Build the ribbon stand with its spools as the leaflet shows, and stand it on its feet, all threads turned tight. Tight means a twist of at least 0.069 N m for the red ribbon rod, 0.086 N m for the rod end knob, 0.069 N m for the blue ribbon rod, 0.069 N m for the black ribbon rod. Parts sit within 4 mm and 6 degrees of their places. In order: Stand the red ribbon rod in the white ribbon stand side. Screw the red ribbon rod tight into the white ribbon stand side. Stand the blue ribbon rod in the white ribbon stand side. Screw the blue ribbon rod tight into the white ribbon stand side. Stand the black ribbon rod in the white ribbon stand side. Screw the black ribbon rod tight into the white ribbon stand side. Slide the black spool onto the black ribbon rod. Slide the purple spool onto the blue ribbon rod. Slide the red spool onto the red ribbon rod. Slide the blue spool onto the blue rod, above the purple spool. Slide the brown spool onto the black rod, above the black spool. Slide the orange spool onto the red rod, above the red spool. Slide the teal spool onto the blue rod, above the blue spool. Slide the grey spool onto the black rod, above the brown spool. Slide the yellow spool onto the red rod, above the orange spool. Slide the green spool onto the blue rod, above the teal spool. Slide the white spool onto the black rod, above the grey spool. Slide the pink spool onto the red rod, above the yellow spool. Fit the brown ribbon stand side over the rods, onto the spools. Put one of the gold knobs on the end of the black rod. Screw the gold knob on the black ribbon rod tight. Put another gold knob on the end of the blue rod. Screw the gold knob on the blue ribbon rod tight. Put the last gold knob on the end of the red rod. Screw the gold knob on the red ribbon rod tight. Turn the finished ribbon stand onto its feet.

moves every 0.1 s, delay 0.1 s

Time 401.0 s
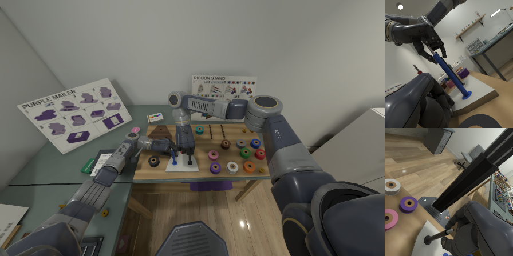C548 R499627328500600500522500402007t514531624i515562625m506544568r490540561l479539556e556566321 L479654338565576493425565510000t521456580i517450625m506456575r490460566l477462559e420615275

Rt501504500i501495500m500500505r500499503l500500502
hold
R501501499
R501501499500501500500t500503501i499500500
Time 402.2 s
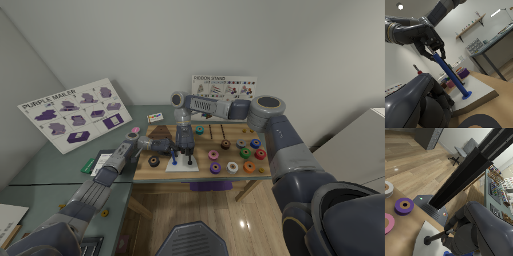C548 R499627328501600500505500400000t515535624i517557625m507544570r490540562l479540556e560566321 L479654338565576493425565510000t521456580i517449625m506456575r490460566l477462559e421615275

R501500500500550501500t504513496m500500497r500500497l500500498e548505488
R500500501501550501500t507514496m500500497l500500498
R500500501501551501500e547499481
R500500501500551501500t510514496m500500497r500501498l500501499
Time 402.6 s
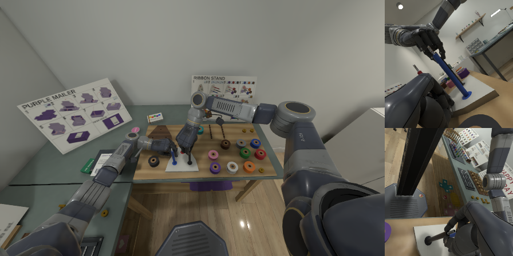C548 R499627328501600500436501423000t510536623i516556625m507544567r490540559l479540553e580568316 L479654338565576493425565510000t521456580i517449625m506456575r490460566l477462559e420615276

R501500501500546501500e534487482
R501499500500527501500
R501499498500509500500i502488495m500501498r499501499l500501499
R501500498
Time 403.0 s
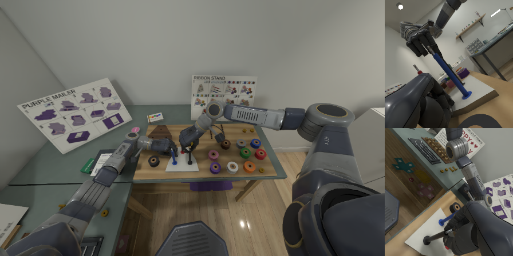C548 R499627328500600500403500475000t511537623i516556625m507544564r491541557l479541552e594564309 L479654338565576493425565510000t521456580i517449625m506456575r490460566l477462559e420615275

hold
R500500499500500500500t509513496i502488496r500502499
hold
hold
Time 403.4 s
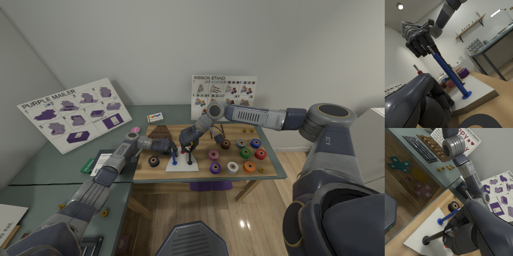C548 R499627329499600500403500477000t513537624i516555625m507545562r490542556l478542551e594564309 L479654338565576493425565510000t521456580i517449625m506456575r490460566l477462559e420615275

hold
R502500497t506510497i501491497
R503500496t502504499i500497499
R502500495500498499500t500499500i500501500
R502500496501497499500t500497500i500501500
R502500496505493502500t501496500i500502499
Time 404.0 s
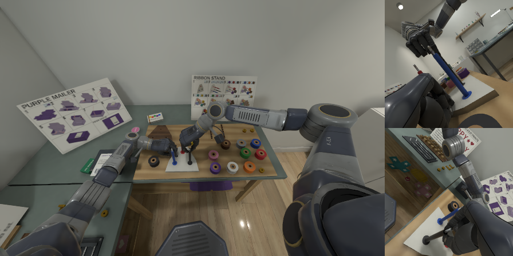C548 R499627329499600500403500477000t512537624i516557626m507545562r490543556l478542551e594564308 L479654338565576493425565510000t521456580i517449625m506456575r490460566l477462559e420615275

R503501497510488505500t501496500i500502499
R503501496517482508500t502495500i500505499m500500502r500499502l500499501
R504501496522477512500i499505500m500499507r500498506l500498505e518517484
R504501496524475514500m500499505r500499505l500499504
